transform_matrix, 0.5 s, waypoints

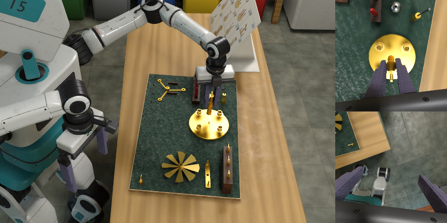R 398 -188 1197, 0 0 -100, 0 -100 0, 128. L 511 395 981, -1 1 -100, 82 58 -1, 21. Base. Camera 888 -716 2137, -31 62 -72, 88 47 2
right matrix: 1.000 -0.002 0.001 0.398 -0.002 -1.000 0.001 -0.188 0.001 -0.001 -1.000 1.197; gripper: 0.128
left matrix: -0.578 0.816 -0.011 0.511 0.816 0.578 0.006 0.395 0.011 -0.006 -1.000 0.981; gripper: 0.021
base: 0.000 0.000 0.000

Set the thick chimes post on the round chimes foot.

right matrix: 1.000 -0.001 0.001 0.398 -0.001 -1.000 0.002 -0.187 0.001 -0.002 -1.000 1.197
left matrix: -0.664 0.747 -0.007 0.519 0.747 0.664 0.000 0.383 0.005 -0.005 -1.000 0.963; gripper: 0.000
